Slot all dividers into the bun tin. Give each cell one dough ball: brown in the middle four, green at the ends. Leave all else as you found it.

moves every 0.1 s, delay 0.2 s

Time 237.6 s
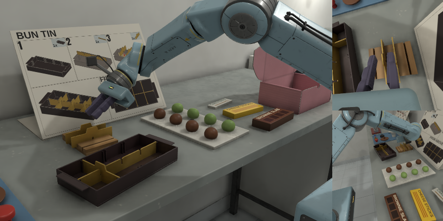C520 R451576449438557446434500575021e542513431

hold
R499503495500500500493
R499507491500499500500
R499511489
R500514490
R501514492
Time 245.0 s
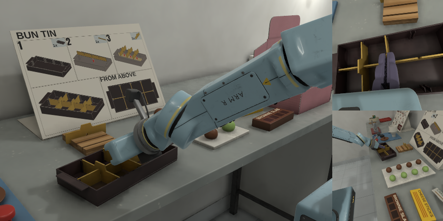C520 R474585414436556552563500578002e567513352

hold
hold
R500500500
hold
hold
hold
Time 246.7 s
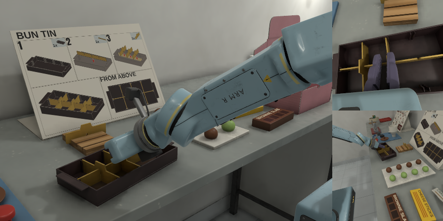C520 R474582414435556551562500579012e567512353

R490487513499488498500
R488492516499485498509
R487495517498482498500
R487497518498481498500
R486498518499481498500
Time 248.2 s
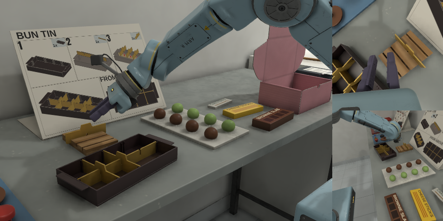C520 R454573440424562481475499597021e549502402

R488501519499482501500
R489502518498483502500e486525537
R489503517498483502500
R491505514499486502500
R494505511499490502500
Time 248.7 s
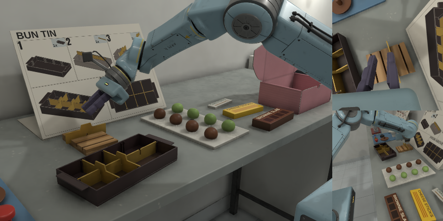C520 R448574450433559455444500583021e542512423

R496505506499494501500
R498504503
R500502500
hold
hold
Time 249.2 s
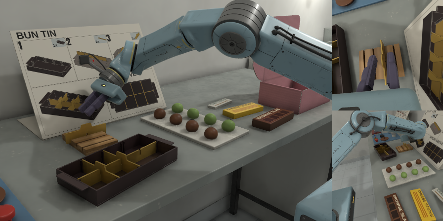C520 R446576454439558446433500575021e538521434

hold
R500503496500500500493
R500507492
R500511489
R501514490
R501514493500499500500
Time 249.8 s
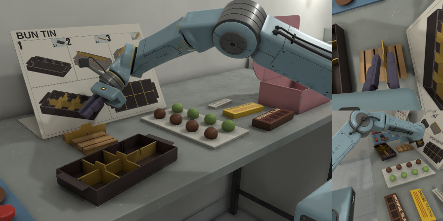C520 R446578452439558446434500575014e538521433

R501511497
R501507499
R501505499
hold
hold
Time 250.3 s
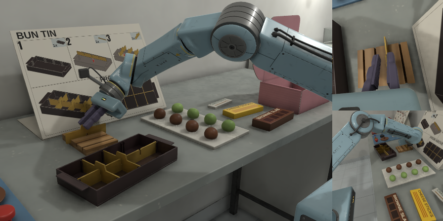C520 R446584449439558445433500574014e537522432

R501500500500500500486
hold
hold
hold
hold
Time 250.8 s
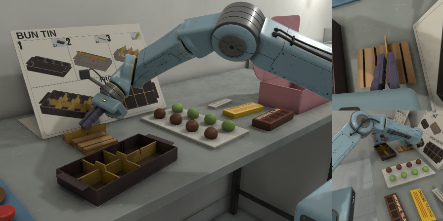C520 R446585449439558445433500574003e537522432

hold
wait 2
R500498500
R500495500
R500487500
R500480500
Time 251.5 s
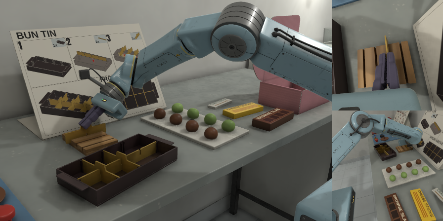C520 R446584449439558445433500574002e537522432

R501475499500501500500
R502475498500503499500
R505479496500507500500e508480484
R508486493500511500500e510477476
R512492490500515500500e512474470
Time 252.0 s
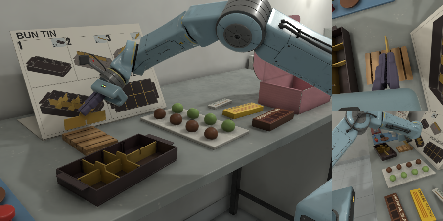C520 R447573449438558447436500577002e541514428

R515496489500518500500e515474466
R516498488500519500500
R516499488500519500500
R517498488500519500500
R517499488500520500500
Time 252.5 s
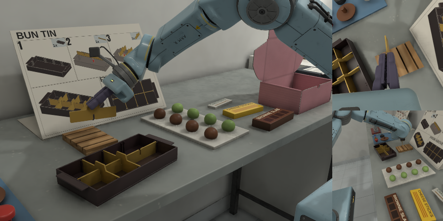C520 R453569444426557466459500591002e547503414

R517500488501520500500
R517501488501520499500e516491463
R518500489500519499500e515494463
R517501489500519500500
R517501488500520500500
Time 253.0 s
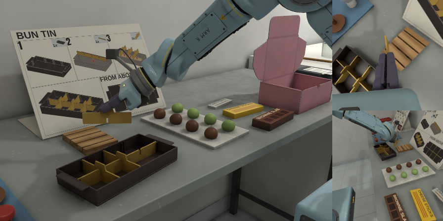C520 R464569437418558498498500600002e558494392

R518501488501520500500
R518502488501520500500
R518503487501519500500
R517503488500519500500
R517503488500519500500
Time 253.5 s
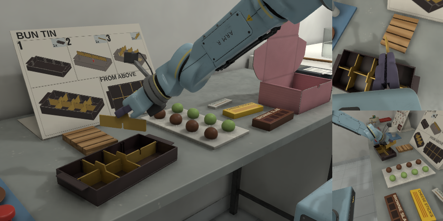C520 R473569432422558525531500595002e565495376

R515506490501517500500
R512507491501513500500
R508508494501509500500
R505507497500505500500
R501505499500502500500
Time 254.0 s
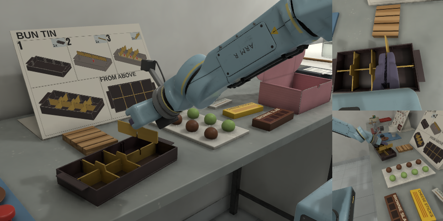C520 R482572426434558548559500581002e571499361

hold
hold
hold
R500500500500500499500
R500503500498499497500
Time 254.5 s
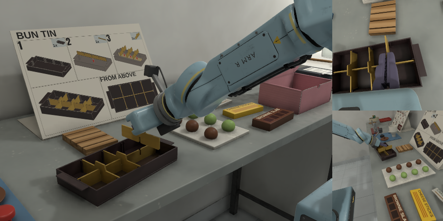C520 R483574425436557552563500578002e571502358

R499506501495499495500
R499506501495499494500
R499505500
R500505499499500499500
R500506499
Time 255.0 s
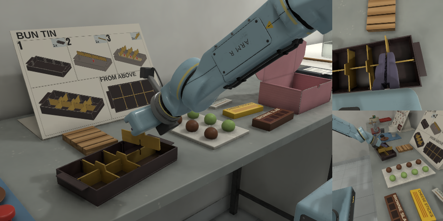C520 R483577426440565548562500578002e570496368

R499504501
R497502502
R498503502501500501500
R500504501502500503500
R501504499503500504500
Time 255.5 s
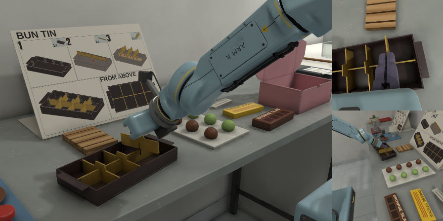C520 R482579426440565548562500578002e568498367

R501505499503500504500e500525473
R502504499504500504500
R501504498503500503500
R501504499
R500506500
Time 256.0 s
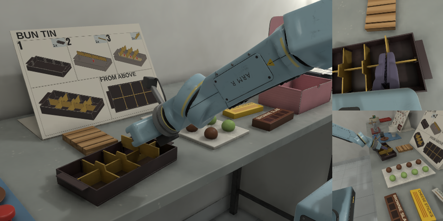C520 R483581425436558551562500578002e568508356

R500506501
R500506500
R500505500
R500505500
R500505500
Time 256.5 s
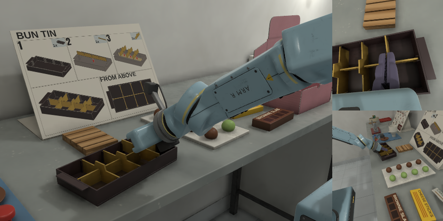C520 R483584425436557551562500578002e567513352

hold
R500501500
hold
R500501500
R500501500500500500510
R500501500500500500506
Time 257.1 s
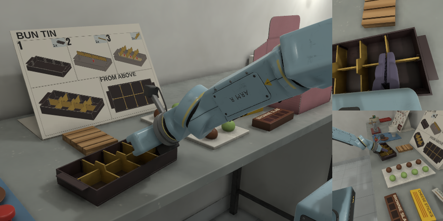C520 R483585425436557551562500578002e567514352

hold
hold
hold
R500498500
R501494501
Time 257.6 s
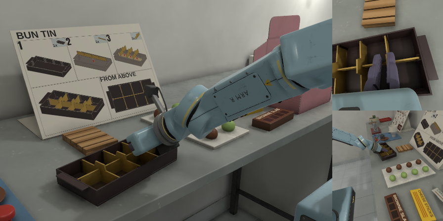C520 R483586425436557551562500578012e567514352

R502488502500499500500
R505483504499498499500
R511481508498496498500
R518483514497492496500
R526490520495488493500
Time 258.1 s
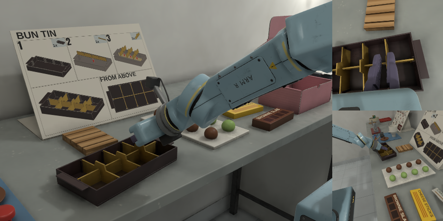C520 R485579427435559548559500580012e570505356

R532496525495486492535
R536499528495484492500
R539501529496483493500
R541501532497482495500
R541502531498482496500
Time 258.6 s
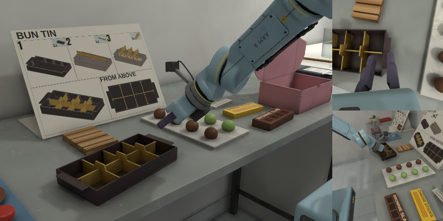C520 R501576440434570528539500592030e573490372

R541502533499482498500
R541502533500482500500
R540502533500481503500e490496552
R539503532500482505500e481507548
R536504530499483507500e478513550
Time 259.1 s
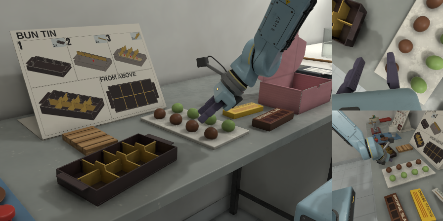C520 R523576457431572504506500600047e574479400

R533504528499485508500e482514554
R528505525498487507500e491512555
R523506520498489506500e500508552
R514505513499492505500e506504539
R507504507499496503500e507501525
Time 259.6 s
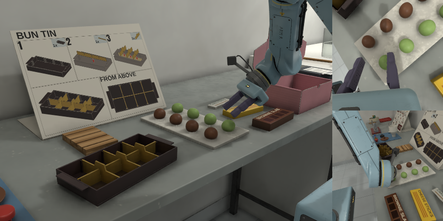C520 R542579473424562481476500597047e566485432

R503502503
R501501501500499500500
hold
hold
R498504500
